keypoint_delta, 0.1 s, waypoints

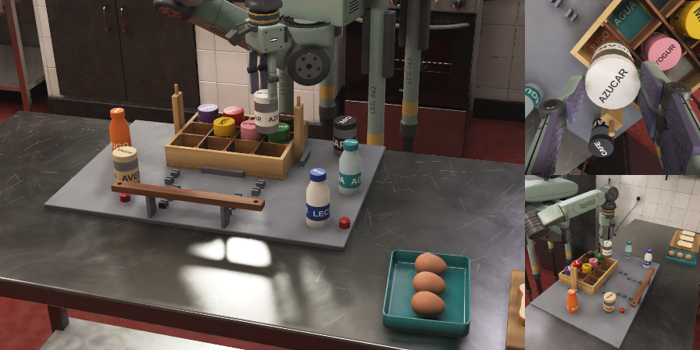R -13 655 1634, 0 100 -2, -44 1 90, 50. Base. Camera 1738, -1 47 88, 100 3 0

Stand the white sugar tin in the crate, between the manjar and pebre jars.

R486500617495502512505500495 B500500500
